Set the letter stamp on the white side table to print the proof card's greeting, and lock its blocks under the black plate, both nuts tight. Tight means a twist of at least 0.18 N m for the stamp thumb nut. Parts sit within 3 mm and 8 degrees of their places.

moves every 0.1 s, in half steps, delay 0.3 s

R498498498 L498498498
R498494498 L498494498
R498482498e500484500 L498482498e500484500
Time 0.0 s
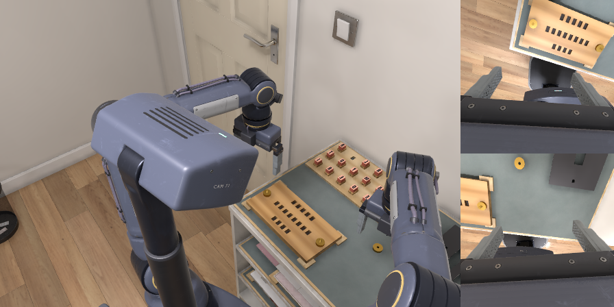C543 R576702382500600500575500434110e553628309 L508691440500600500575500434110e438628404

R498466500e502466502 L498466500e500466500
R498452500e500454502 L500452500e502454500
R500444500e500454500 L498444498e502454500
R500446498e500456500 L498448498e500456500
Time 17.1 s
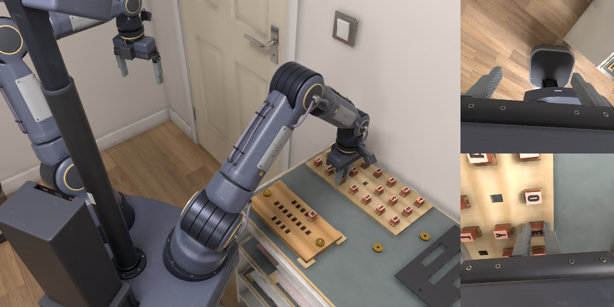C543 R573740467500600500419500441019e528628431 L427666507500600500591500459110e371603452

R459446452
R445466433
R438484426500500500500
R433494422
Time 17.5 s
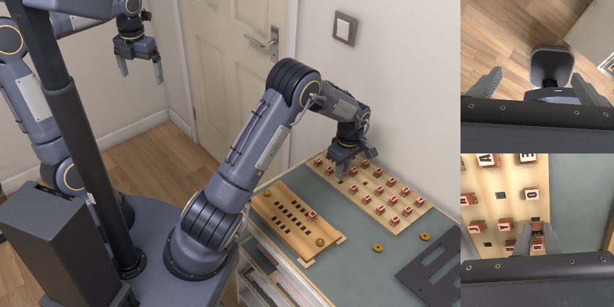C543 R571731465500600500419500441019e525622427 L427666507500600500591500459110e371603452

R428496424
R425496427
R426500433
R437510448
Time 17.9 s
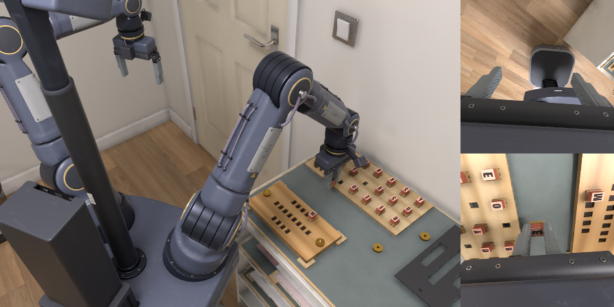C543 R559727451500600500419500441019e518612414 L427666507500600500591500459110e371603452

R456522464
R477534481
R492536490e518514522
R499524496e515510515
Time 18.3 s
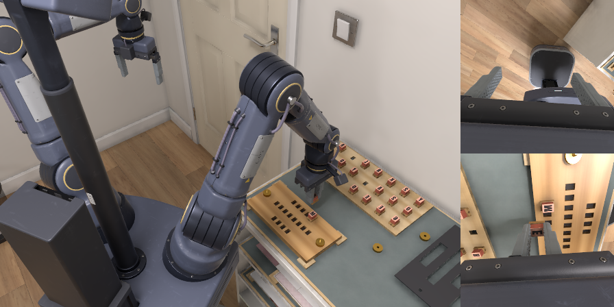C543 R545727438500600501419501441019e512606403 L426666507500600500591500459110e371603452

Re505504503
hold
hold
R498506500
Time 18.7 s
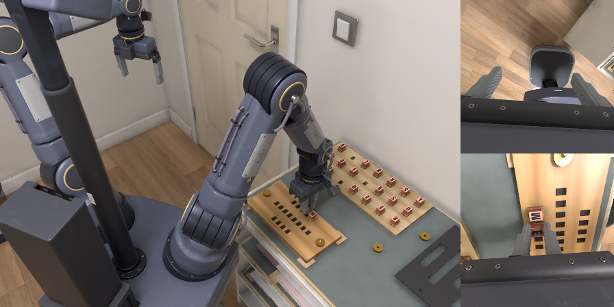C543 R542734435500600500419500441019e514608406 L427667507500600500591500459110e371603452

R500512498
R500514498
R500512498
R498508498
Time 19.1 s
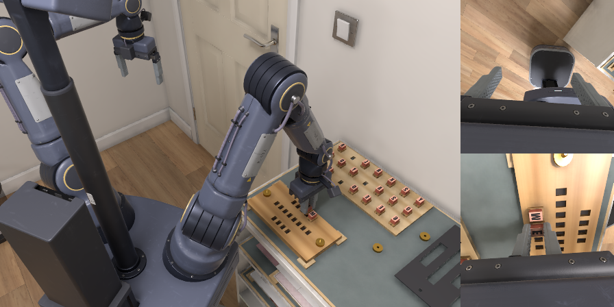C543 R542734435500600500419500441019e515608407 L426666507500600500591500459110e371603452

hold
hold
hold
hold
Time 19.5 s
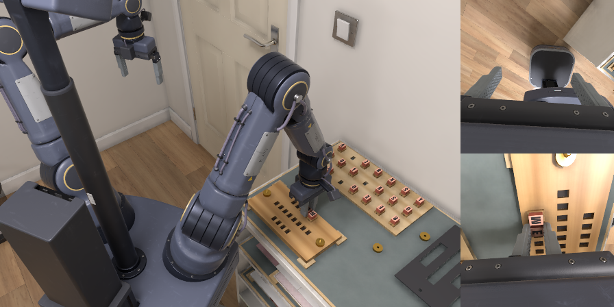C543 R542737435500600500419500441019e516609409 L427667507500600500591500459110e371603452

hold
hold
hold
R498500498500500500514
R498500498500500500510
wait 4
R500486500
R500462500
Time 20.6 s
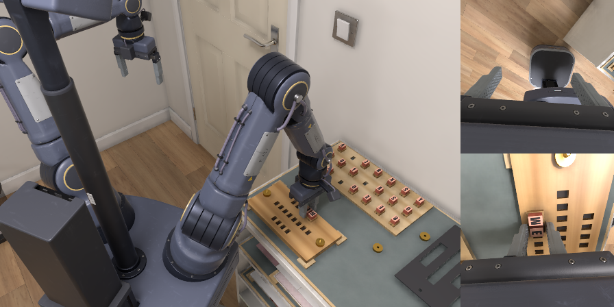C543 R542737435500600500419500441029e516609409 L427667507500600500591500459110e371603452

R507452516
R522464541
R538484569
R547502586
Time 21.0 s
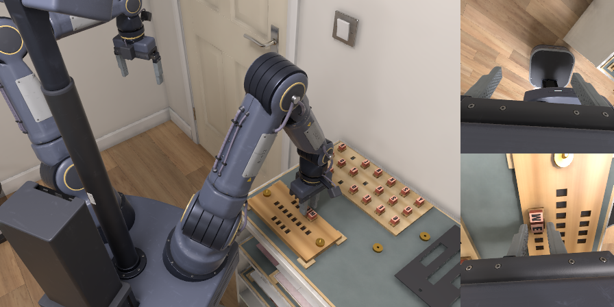C543 R543733435500600500419500441029e515608406 L427666507500600500591500459110e371603452

R550510592
R550512592
R550512592
R550512592
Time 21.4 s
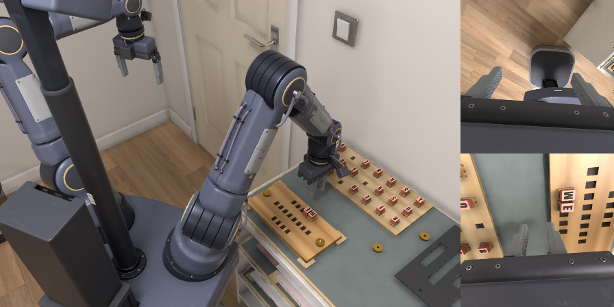C543 R551730450500600500419500442029e515610412 L427667507500600500591500459110e371603452

R545510585
R538508569
R525504546
R512502521
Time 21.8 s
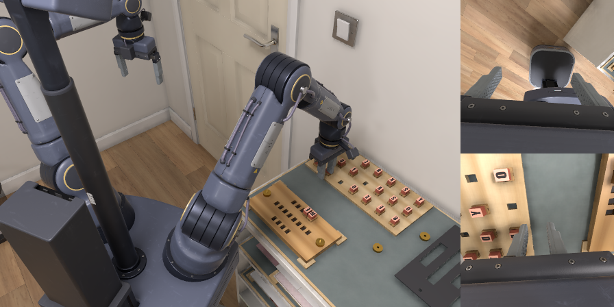C543 R561733469500600500419499442029e520619427 L427666507500600500591500459110e371603452

hold
hold
hold
R498512498
